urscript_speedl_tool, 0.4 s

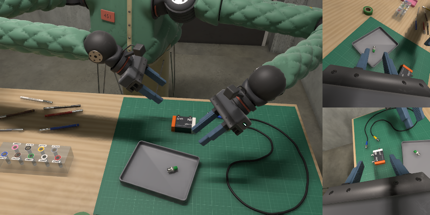R -4 578 691, 76 64 -9, -13 1 -99, 69. L 103 597 534, -75 62 -25, -32 0 95, 36. Camera 725, 0 68 73, 100 0 0

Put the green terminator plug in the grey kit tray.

speedl(in_tool([-0.001, 0.000, 0.000, 0.00, 0.00, 0.00]), a=5) # right
rq_move(94) # right
speedl(in_tool([0.009, 0.001, -0.039, 0.00, 0.00, 0.00]), a=5) # left
rq_move(173) # left
